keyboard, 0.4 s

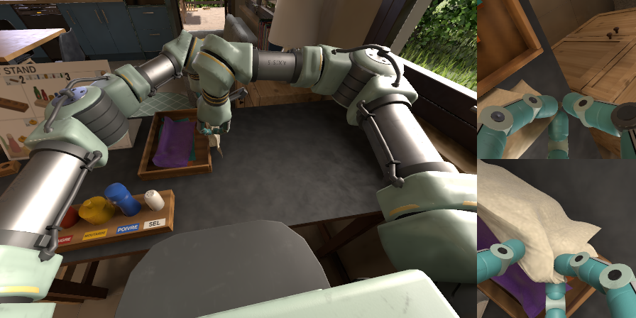R -81 344 427, -18 92 34, 11 36 -93, 21, tips 0 -39 147, 8 2 145, -8 3 146. L -117 343 647, 5 80 60, -24 -57 79, 5, tips 0 15 147, 8 -3 146, -8 -3 146. Base. Head -10 48. Camera 478, 0 75 66, 100 0 0

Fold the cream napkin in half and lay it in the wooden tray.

R> d19 f1 w2 x15 L> d19 f1 w2 l1 x5
